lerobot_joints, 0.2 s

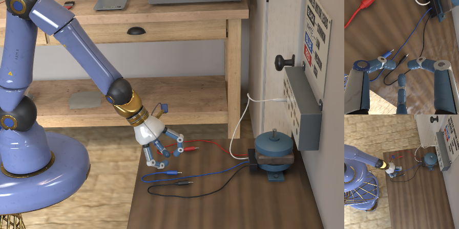R joints 6 10 -1 136 35 4 22, 493 -43 74, 51 -3 -86, 37 -89 25, 28, tips 0 -22 132, 19 11 133, -19 12 132. Torso joints 472. Base. Camera 592 -1232 885, -6 87 -49, 100 4 -6
{"j1.pos": 5.6, "j2.pos": 10.1, "j3.pos": -1.3, "j4.pos": 135.9, "j5.pos": 35.3, "j6.pos": 3.7, "j7.pos": 22.1, "grip.pos": 20, "thumb_x.pos": 0.0, "thumb_y.pos": -22.0, "thumb_z.pos": 132.3, "index_x.pos": 19.4, "index_y.pos": 10.8, "index_z.pos": 132.6, "middle_x.pos": -19.2, "middle_y.pos": 11.5, "middle_z.pos": 132.5, "t1.pos": 472.0, "forward.pos": 0.0, "left.pos": 0.0, "turn_left.pos": 0.0}

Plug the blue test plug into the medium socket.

{"j1.pos": 28.3, "j2.pos": 12.7, "j3.pos": 21.8, "j4.pos": 139.8, "j5.pos": 39.3, "j6.pos": -2.8, "j7.pos": 15.8, "grip.pos": 20, "thumb_x.pos": 0.0, "thumb_y.pos": -21.9, "thumb_z.pos": 132.3, "index_x.pos": 19.6, "index_y.pos": 11.4, "index_z.pos": 132.7, "middle_x.pos": -19.8, "middle_y.pos": 11.4, "middle_z.pos": 132.7, "t1.pos": 472.1, "forward.pos": 0.1, "left.pos": 0.0, "turn_left.pos": 0.0}
